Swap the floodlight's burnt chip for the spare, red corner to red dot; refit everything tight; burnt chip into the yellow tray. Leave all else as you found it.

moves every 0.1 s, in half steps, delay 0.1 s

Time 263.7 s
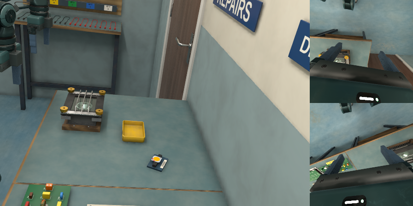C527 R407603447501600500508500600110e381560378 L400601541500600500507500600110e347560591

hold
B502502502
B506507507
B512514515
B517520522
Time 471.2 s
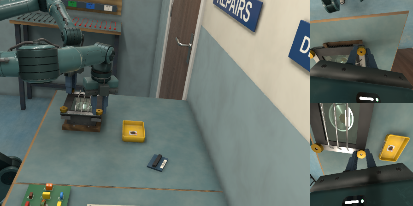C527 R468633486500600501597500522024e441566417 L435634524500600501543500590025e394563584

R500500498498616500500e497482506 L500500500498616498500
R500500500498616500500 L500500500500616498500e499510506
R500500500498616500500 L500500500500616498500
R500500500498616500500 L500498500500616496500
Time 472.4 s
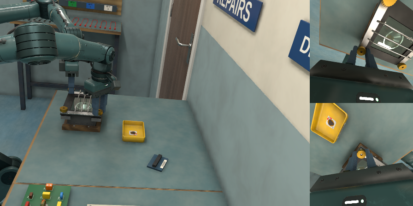C527 R468633486500600500434500424025e439556420 L435634524500600500518500402025e394571586

R500500500500580500490 L500498500500582498500
R500500500500580500500 L500500500500578498500
R500500500498582500500 L500500500498580498500e498502502
R500500500498576500500 L500500498498576498500
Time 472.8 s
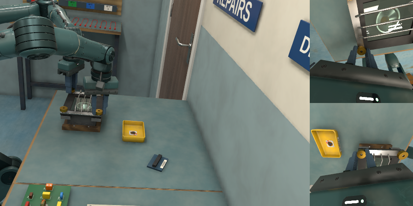C527 R468633486500600500403500474024e438554421 L435634525500600501460501408025e394572586

R500500500500548500500 L500500498500548500500
R500500500500518500500 L500500498500518500500
hold
R500500500500502500500
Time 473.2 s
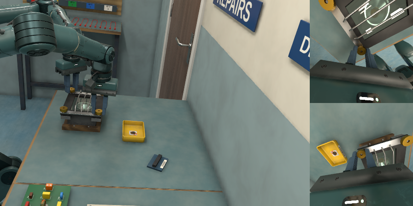C527 R468633486500600500400500502024e438552423 L435634525500600501436501423025e394572586

hold
R500500500500502500511 L498500498498502500512
hold
L500500500500500500500
hold
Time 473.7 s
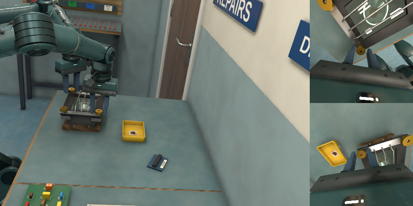C527 R468633486500600500400500503035e438552423 L435634524500600500435500424037e394573586

hold
hold
R500472500 L500484500
R500448500500496500500 L500468500
R490444499500472500500 L498460504500498500500
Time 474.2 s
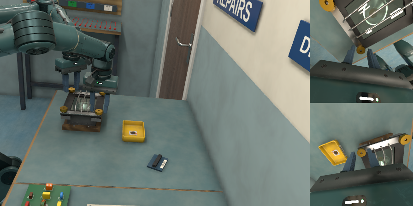C527 R468629486500600500400500503035e437551423 L435632524500600500435500424037e394572586

R480456498500446500500e489480485 L497460506
R468476497500418500500 L493462513500496500500
R460496497500396502500 L486462519500492500500
R455508496500388502500 L477466532500486500500e470480527
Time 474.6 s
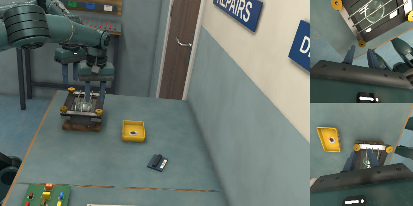C527 R462622485501600500411500455035e435547419 L434623526500600500437500422037e392568587

R455510496502388502500 L468472547502482502500e459478536
R455506496502388500500 L461478556502480502500
R457508496500388500500 L459478556500478500500
R458508498500388502500e503512488 L462480553500478500500
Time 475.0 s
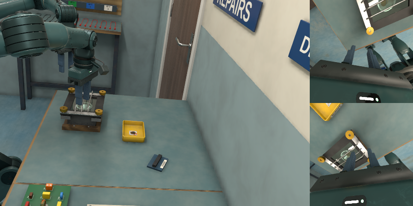C527 R453624484500600500476500403035e436551414 L426617536500600500449500414037e384564595

R456506498500388502500e501508490 L466484549500482500500
R455508496502386500500 L469486541500484502500
R457508496502390500500 L475488532500488502500
R466506497500406502500 L487494517502494500500
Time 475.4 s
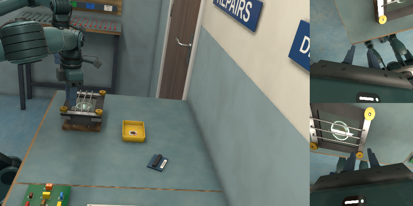C527 R443625484501600500558500419035e436554411 L419613546500600500461500408037e372564603

R474504498500428502500
R486502499500460500500
hold
hold
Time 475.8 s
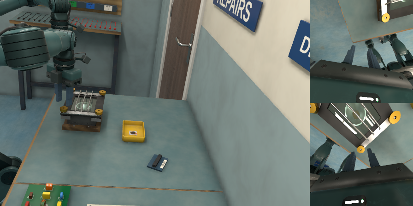C527 R438626483500600500588500452035e437556410 L418613548500600500463501407037e370564605

hold
L500500500
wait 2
R498512500
R498524502
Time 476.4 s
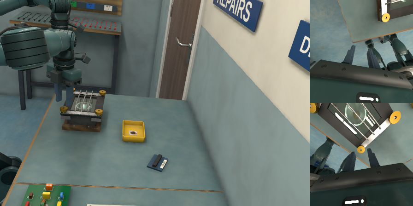C527 R438626484500600500587500451035e437556410 L418613548500600500462501407037e370564605

R500532502
R500532500e504508506
R500524498
R500512500
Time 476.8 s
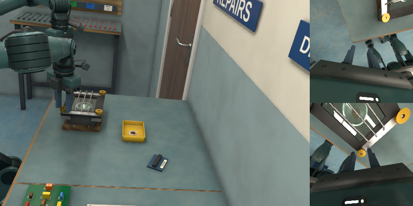C527 R438633484500600500587500451035e438559411 L418613548500600500462501407037e370564605

hold
hold
R500500500500500500481
hold
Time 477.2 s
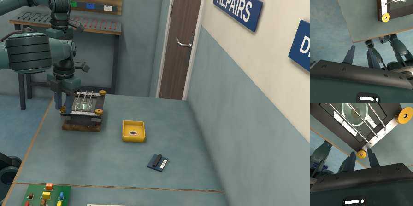C527 R438634484500600500587500451034e438559411 L418613548500600500462501407037e370564605

hold
hold
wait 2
R500500500500548500500
R500500500500596500500
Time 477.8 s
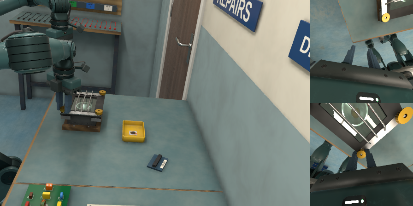C527 R438634484500600500585500448025e438559412 L418613548500600500462501407037e370564605

R500500500500616500500e494482504
R500500500498618500500
R500500500498620500500
R502500500498616498500
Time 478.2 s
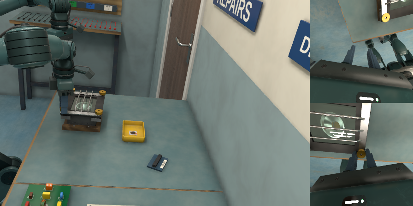C527 R438634484500600500527500404025e438556412 L417613548500600500462501407037e370564605

R500500500498602498500e493476511
R500500498500588500500
R500500498500580500500
R500500498498580500500
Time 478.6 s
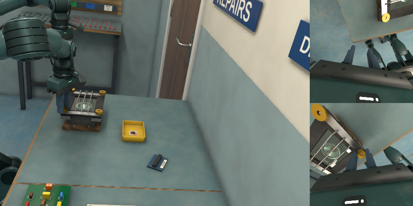C527 R438634484500600500454500411025e436552414 L418613548500600500462501407037e370564605

R500500498498580500500
R500500500498574500500
R498500500500546500500
R500500500500518500500
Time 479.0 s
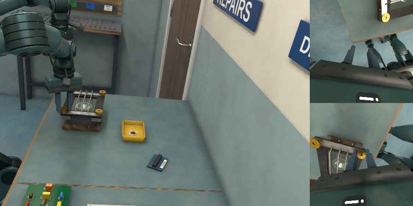C527 R438634484500600500413500451025e436550415 L418613548500600500462501407037e370564605

hold
hold
R500500498500504500511
hold
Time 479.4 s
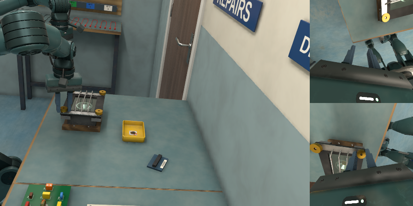C527 R438634484500600500410500457025e435549415 L418613548500600500462501407037e370564605

hold
hold
hold
hold
R500478500
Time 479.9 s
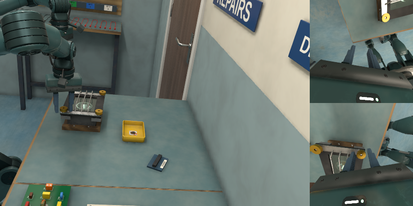C527 R438634484500600500409500458035e435549415 L418613548500600500462501407037e370564605

R500454500
R498442496500498500500
R495442486
R487442461500496500500
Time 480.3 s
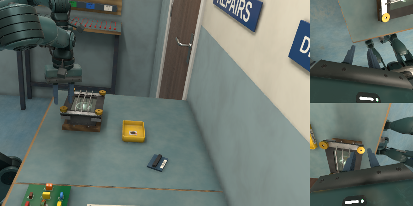C527 R438624483500600500410501457035e433546412 L418613548500600500462500407037e370564605

R477444440500494502500e464478433
R475452438500492502500e464484435
R480466452498494500500e473496446
R490482473e485500471
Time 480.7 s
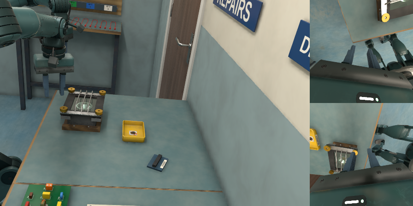C527 R432612470500600500412500453035e425542397 L417613548500600500462500407037e370564605

hold
R500500500
hold
hold
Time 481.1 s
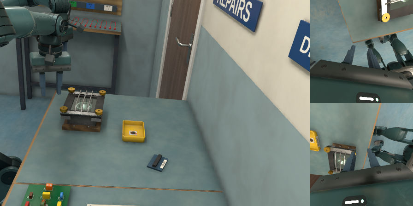C527 R432612469500600500412500453035e424542396 L418613548500600500462500407037e370564605

hold
hold
hold
hold
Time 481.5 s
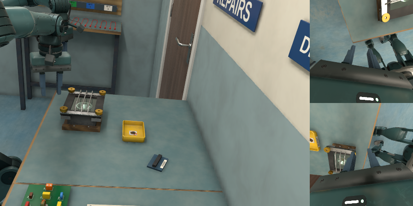C527 R432612469500600500412500453035e424542396 L418613548500600500462501407037e370564605

hold
hold
hold
hold
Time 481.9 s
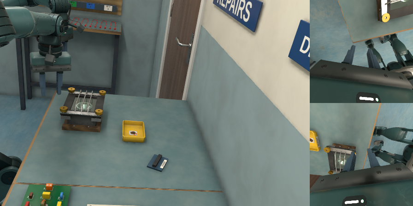C527 R432612469500600500412500453035e424542396 L418613548500600500462501407037e370564605

done
